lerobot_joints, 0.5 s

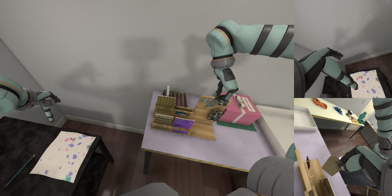R joints 127 95 -116 111 -111 142 -16, 340 -393 290, 10 -13 -99, -99 4 -10, 0, tips 13 35 104, 17 46 105, 3 45 105. L joints 67 71 -50 120 85 -95 92, 514 222 213, 0 0 -100, -100 0 0, 81, tips 13 10 103, 18 -89 104, 3 -89 105. Torso joints 233. Base. Camera 146 -27 577, 65 -25 -72, -31 -95 4
{"right_j1.pos": 127.3, "right_j2.pos": 95.3, "right_j3.pos": -116.2, "right_j4.pos": 111.4, "right_j5.pos": -111.4, "right_j6.pos": 142.1, "right_j7.pos": -16.0, "right_grip.pos": 0, "right_thumb_x.pos": 12.5, "right_thumb_y.pos": 35.3, "right_thumb_z.pos": 104.4, "right_index_x.pos": 17.0, "right_index_y.pos": 46.1, "right_index_z.pos": 105.0, "right_middle_x.pos": 3.5, "right_middle_y.pos": 45.4, "right_middle_z.pos": 105.0, "left_j1.pos": 67.0, "left_j2.pos": 70.9, "left_j3.pos": -49.6, "left_j4.pos": 119.8, "left_j5.pos": 85.4, "left_j6.pos": -94.8, "left_j7.pos": 92.4, "left_grip.pos": 100, "left_thumb_x.pos": 12.7, "left_thumb_y.pos": 10.3, "left_thumb_z.pos": 103.3, "left_index_x.pos": 17.8, "left_index_y.pos": -89.0, "left_index_z.pos": 104.3, "left_middle_x.pos": 3.4, "left_middle_y.pos": -89.5, "left_middle_z.pos": 105.3, "t1.pos": 233.3, "forward.pos": 0.0, "left.pos": 0.0, "turn_left.pos": 0.0}

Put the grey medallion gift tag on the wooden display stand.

{"right_j1.pos": 105.5, "right_j2.pos": 93.3, "right_j3.pos": -111.4, "right_j4.pos": 106.7, "right_j5.pos": -95.2, "right_j6.pos": 112.0, "right_j7.pos": 10.4, "right_grip.pos": 0, "right_thumb_x.pos": 13.5, "right_thumb_y.pos": 45.5, "right_thumb_z.pos": 100.3, "right_index_x.pos": 16.8, "right_index_y.pos": 40.0, "right_index_z.pos": 102.7, "right_middle_x.pos": 3.7, "right_middle_y.pos": 41.9, "right_middle_z.pos": 103.4, "left_j1.pos": 67.0, "left_j2.pos": 70.9, "left_j3.pos": -49.6, "left_j4.pos": 119.8, "left_j5.pos": 85.4, "left_j6.pos": -94.9, "left_j7.pos": 92.5, "left_grip.pos": 100, "left_thumb_x.pos": 12.7, "left_thumb_y.pos": 10.3, "left_thumb_z.pos": 103.3, "left_index_x.pos": 17.8, "left_index_y.pos": -89.0, "left_index_z.pos": 104.3, "left_middle_x.pos": 3.4, "left_middle_y.pos": -89.5, "left_middle_z.pos": 105.3, "t1.pos": 233.3, "forward.pos": 0.0, "left.pos": 0.0, "turn_left.pos": 0.0}
